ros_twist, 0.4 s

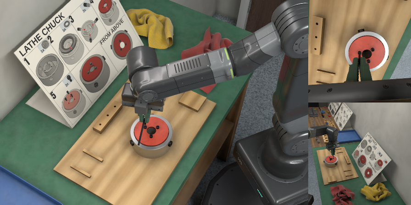R 468 -179 125, 0 0 -100, -83 56 0, 4. Camera 715 489 1147, -23 -55 -80, -92 39 -1

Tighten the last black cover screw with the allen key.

twist: {linear: {x: 0.000, y: 0.002, z: -0.029}, angular: {x: 0.00, y: 0.01, z: 0.60}}
gripper: {position: 0.000}
